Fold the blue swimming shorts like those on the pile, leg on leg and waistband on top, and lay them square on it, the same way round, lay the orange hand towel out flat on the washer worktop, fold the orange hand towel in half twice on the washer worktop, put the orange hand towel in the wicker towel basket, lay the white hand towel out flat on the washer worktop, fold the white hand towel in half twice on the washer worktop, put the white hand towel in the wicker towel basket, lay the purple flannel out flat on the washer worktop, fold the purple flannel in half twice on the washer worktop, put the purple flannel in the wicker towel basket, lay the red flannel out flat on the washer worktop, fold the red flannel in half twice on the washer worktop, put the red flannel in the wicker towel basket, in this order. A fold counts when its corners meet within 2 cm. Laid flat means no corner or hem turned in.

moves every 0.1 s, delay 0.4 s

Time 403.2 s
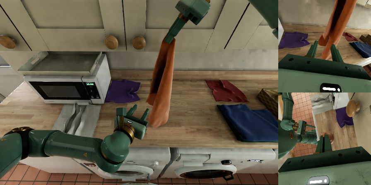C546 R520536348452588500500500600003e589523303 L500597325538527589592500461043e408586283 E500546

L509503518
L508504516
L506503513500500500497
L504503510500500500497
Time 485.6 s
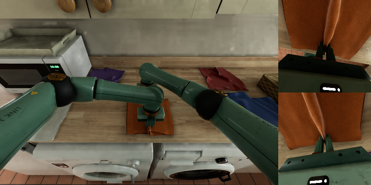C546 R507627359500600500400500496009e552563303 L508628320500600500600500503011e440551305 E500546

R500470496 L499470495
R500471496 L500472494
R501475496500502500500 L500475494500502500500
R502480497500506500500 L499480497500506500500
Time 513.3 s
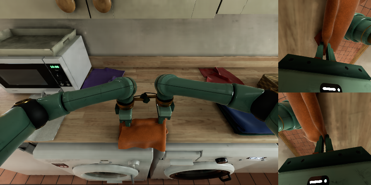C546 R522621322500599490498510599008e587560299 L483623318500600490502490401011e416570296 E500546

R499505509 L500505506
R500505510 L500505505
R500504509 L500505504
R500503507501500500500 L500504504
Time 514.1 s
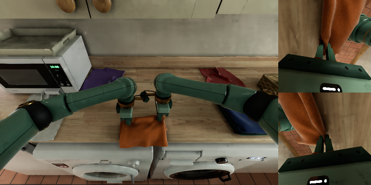C546 R522625329500599490498510599008e584562300 L483626323500599490502490401011e418572296 E500546

L500500499500500500505
R500499499
hold
L500499500501500500494
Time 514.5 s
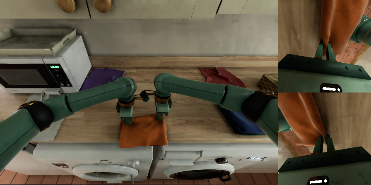C546 R522625330500599489498511599017e583562300 L483627323500599490502490401023e418572296 E500546

hold
hold
hold
R500499500500500500508 L499500499500500500508
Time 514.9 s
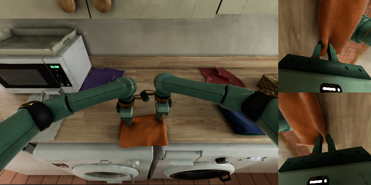C546 R522625330500599490498510599017e583562300 L483627323500599490502490401023e418572296 E500546

hold
L500500500
hold
R500500499500500500509 L500500500500500500509
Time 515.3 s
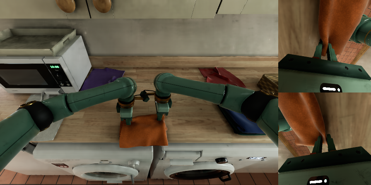C546 R522625330500599490498510599025e583562300 L483627323500600490502490400024e418572296 E500546

L500499499
hold
R500499500
hold
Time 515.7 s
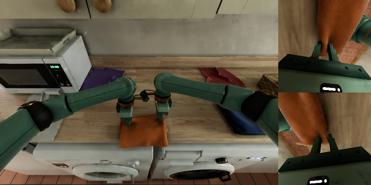C546 R522625330500599490498510599034e583562300 L482627323500600490502490401034e418572296 E500546

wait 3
R500498499 L500499500
R500494499e500495499 L500494500e500490501
R500487500501500500500e499486498 L500486499e500478502
R500479500e499477498 L500479499e500469502
R500474499e499473499 L500475499e500466502
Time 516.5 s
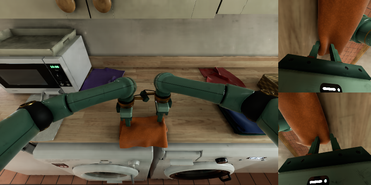C546 R522625330500599489498511599034e583562300 L483627323500600490502490401034e418572296 E500546

R500472499e499472499 L500472500e500466502
R500476500e499475498 L500475500e500470500
R500478500e498476498 L500478499e501473499
R500479499e498477498 L500479499e501474499
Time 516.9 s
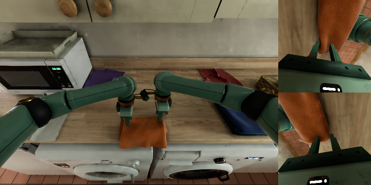C546 R522624332500600490498510600034e583559301 L483626325500600490502490400034e418566298 E500546

R500478499e499477498 L500477500e501473499
R500478499e498477498 L500477500e501474499
R500478499e498477498 L500479500e501474499
R500479499e498477498 L500479499e501474499
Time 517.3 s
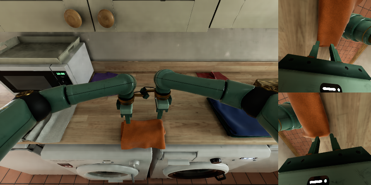C546 R522623334500600490498510600034e582558302 L483625327500600490502490401034e418563300 E500546

R500480500e498478499 L500479499e501474499
R500483500e497480498 L500483499e502477499
R500489500e498487499 L500490500e502484499
hold
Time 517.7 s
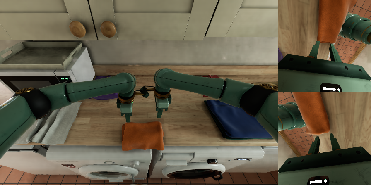C546 R522623335500600490498510599034e582557302 L482625328500600490502490401034e418561301 E500546

hold
hold
hold
R500499499
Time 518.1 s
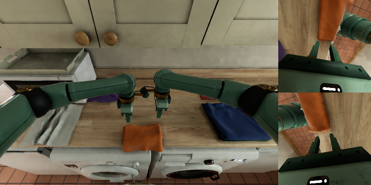C546 R522626336500600490498510599034e581559303 L482627329500600490502490401034e419562302 E500546

R500500497501500500500 L500500498501500500500
R501502494505500500500 L499502495505500500500
R502505489509500500500 L497505491509500500500
R503508485513500500500 L496507487513499501500
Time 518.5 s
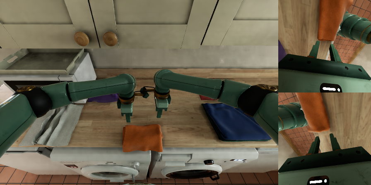C546 R522625336500600490498510599034e581559303 L482627329500600490502490401034e419562302 E500546

R503509482515500500500 L496508485516500501500
R502510481516500500500 L496510485516500500500
R502511480516500500500 L496511484516500500500
R502512480516500500500 L496512484516500500500
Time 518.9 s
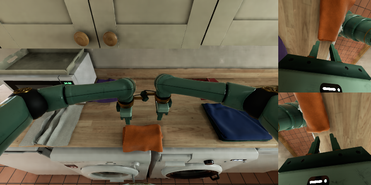C546 R523628332500600502498498600034e586561300 L481629326499600502502502400034e415563300 E500546

R502513480516500500500 L497512484516500500500
R501513479516499500500 L497512483516500500500
R501513478516499499500 L498513482516500500500
R501514477516500499500 L498514481516500501500
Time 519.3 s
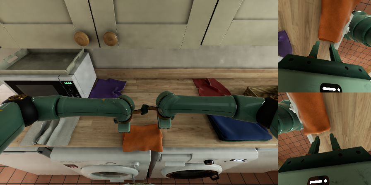C546 R524632324500597526498474596034e593566295 L480634319499596526502526404034e410568296 E500546

R500516476516500500500 L498516481516500501500
R499517475516500500500 L499517480516500500500
R499518476516500500500 L500518480516500500500
R500518478516499500500 L499519481516500500500
